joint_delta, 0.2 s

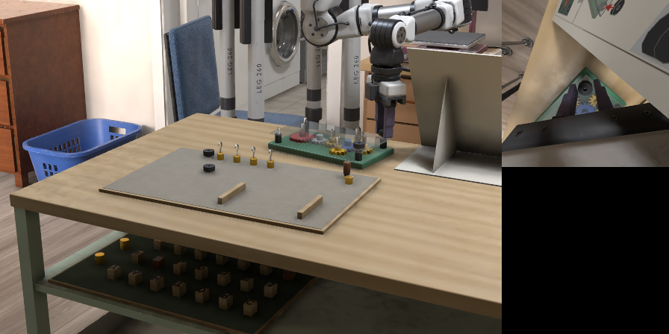R joints -46 100 89 108 -100 -88 -148, 714 -67 60, 0 1 -100, 100 -6 0, 31. Torso joints 607. Base. Camera 2339 -992 604, -89 33 -32, 35 94 -1

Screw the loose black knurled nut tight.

R500501501500499501472469 B500500500
